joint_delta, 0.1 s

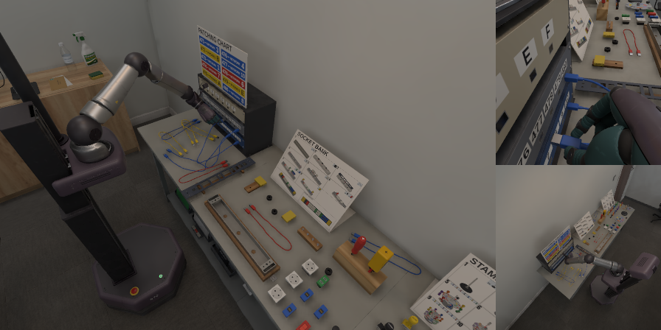R joints -30 69 -6 66 124 -56 -7, 702 138 943, 59 -5 -81, -7 -100 0, 2, tips 15 35 124, 16 59 126, 7 44 64, -10 42 57, -22 41 52. Torso joints 803. Base. Camera 108 -998 1842, 41 58 -70, 83 -56 2

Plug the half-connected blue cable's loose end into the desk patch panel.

R505505506483509489488498t501507498i501492497m500500500r500500500l500501499
